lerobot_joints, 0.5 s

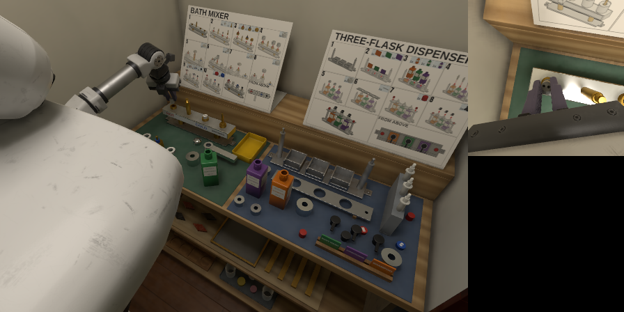R joints -70 89 76 87 104 84 148, 828 285 121, 39 11 -91, 28 -96 0, 16. Torso joints 606. Camera 97 -315 676, 66 30 -69, 40 -91 -1
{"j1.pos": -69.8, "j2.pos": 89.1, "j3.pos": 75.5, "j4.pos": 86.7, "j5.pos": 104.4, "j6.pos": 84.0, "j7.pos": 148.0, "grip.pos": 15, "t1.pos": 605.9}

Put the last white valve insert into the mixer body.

{"j1.pos": -70.1, "j2.pos": 88.1, "j3.pos": 76.5, "j4.pos": 87.2, "j5.pos": 105.3, "j6.pos": 82.9, "j7.pos": 147.7, "grip.pos": 7, "t1.pos": 605.9}
